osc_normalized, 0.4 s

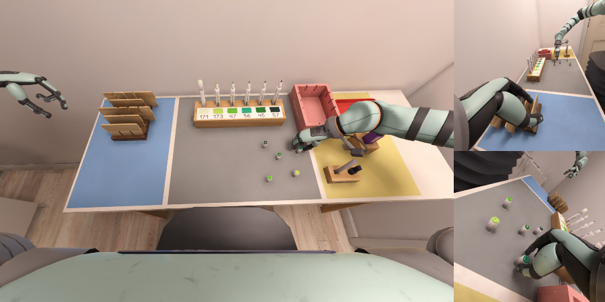R 386 -249 31, 0 1 -100, 15 99 0, 12, tips 13 22 104, 13 57 105, 5 36 62. L 408 438 206, -44 -37 -82, -64 76 0, 15, tips 13 -20 104, 13 -59 105, 6 -36 62. Base. Head 0 57. Camera 123 0 552, 43 0 -90, 0 -100 0

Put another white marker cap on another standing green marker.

[-0.003, 0.001, -0.017, 0.000, 0.000, 0.000, 0.90, 0.001, 0.018, 0.000, 0.000, -0.018, 0.000, 0.000, 0.000, 0.000, 0.000, 0.000, 0.000, 0.000, 0.000, 0.000, 0.61, 0.000, 0.000, 0.000, 0.000, 0.000, 0.000, 0.000, 0.000, 0.000, 0.000, 0.000, 0.000, 0.000, 0.000]
